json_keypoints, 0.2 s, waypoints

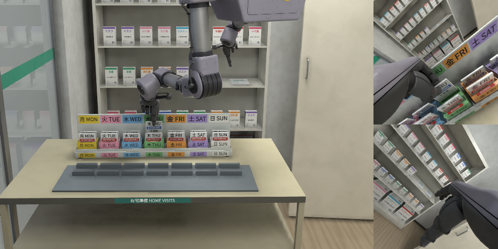R 768 -443 308, 25 -39 -89, 82 -40 41, 96, tips 15 -12 123, 26 105 124, 5 106 125, -16 106 122, -40 102 103. L 405 188 143, 10 -4 -99, -86 50 -11, 0, tips 15 -40 124, 21 -55 125, 5 -55 125, -12 -42 56, -28 -39 51. Base. Camera -1238 994 700, 82 -48 -30, -51 -86 0
{"right": {"points": [737.7, -396.1, 414.1, 720.4, -419.6, 284.0, 815.5, -466.1, 331.6], "thumb": [15.0, -12.1, 123.1], "index": [25.9, 105.4, 124.4], "middle": [5.0, 106.3, 125.3], "ring": [-16.1, 106.2, 121.7], "little": [-39.7, 102.0, 103.2]}, "left": {"points": [392.7, 193.0, 262.2, 395.9, 193.0, 141.8, 413.4, 182.9, 143.9], "thumb": [14.9, -39.6, 124.0], "index": [21.1, -55.1, 125.4], "middle": [5.0, -54.7, 124.8], "ring": [-11.7, -42.2, 56.3], "little": [-27.6, -39.4, 50.9]}, "base": [0.0, 0.0, 0.000]}

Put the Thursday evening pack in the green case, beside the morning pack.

{"right": {"points": [737.6, -396.0, 414.0, 720.4, -419.4, 283.9, 815.4, -465.9, 331.5]}, "left": {"points": [393.3, 192.4, 251.2, 395.9, 193.1, 130.8, 413.2, 182.9, 132.9], "thumb": [17.0, -52.4, 119.0], "index": [20.1, -47.0, 122.4], "middle": [5.0, -49.7, 122.8], "ring": [-11.5, -41.4, 56.8], "little": [-27.3, -39.5, 50.8]}, "base": [-0.2, 0.0, 0.000]}
